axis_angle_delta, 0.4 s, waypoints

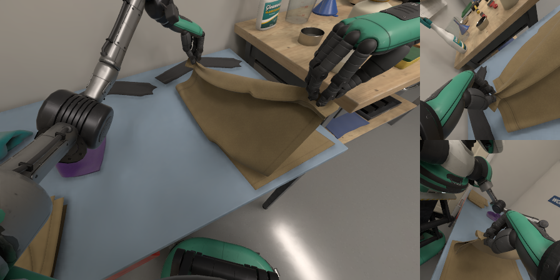R 414 -114 1024, -17 35 -92, -38 84 39, 0, tips 14 35 124, 21 48 125, 4 51 126, -13 48 122, -28 49 110. L 692 192 922, 3 5 -100, -69 73 1, 0, tips 17 -41 124, 22 -55 127, 4 -49 126, -12 -47 122, -27 -48 110. Base. Head 12 42. Camera 173 17 1205, 56 15 -81, 20 -98 -4

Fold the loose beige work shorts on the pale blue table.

right position: 3.7 -5.5 -5.8; rotation: -0.91 -0.42 -0.06 6.9; thumb: 0.8 4.5 -2.6; index: -0.4 -2.4 -1.3; middle: 0.1 -1.5 -0.8; ring: 0.0 0.0 0.0; little: 0.0 0.1 0.0
left position: 2.4 -2.7 -2.9; rotation: 0.07 -0.35 -0.93 1.4; thumb: 0.5 -4.3 -2.6; index: -0.3 2.9 -1.4; middle: 0.2 1.5 -0.9; ring: 0.0 -0.1 0.0; little: 0.0 -0.1 0.0
base: 0.0 0.0 0.0
head: -0.1 0.0
